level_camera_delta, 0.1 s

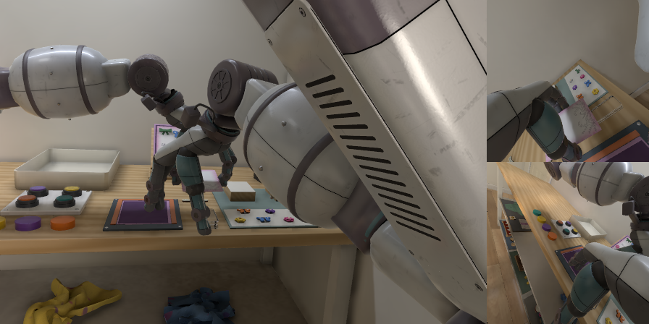R -102 225 620, -1 100 0, -74 -1 67, 119, tips 21 -14 152, 30 130 154, 6 130 155. L -83 208 820, -2 99 14, -98 1 -22, 85, tips 21 -5 153, 30 -110 155, 6 -110 155. Base. Camera 279, 1 20 98, 100 -7 0

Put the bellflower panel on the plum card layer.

R500500500500500500500t500500500i500500500m500500500 L444512467503500502485t500496500i500501500m500503500
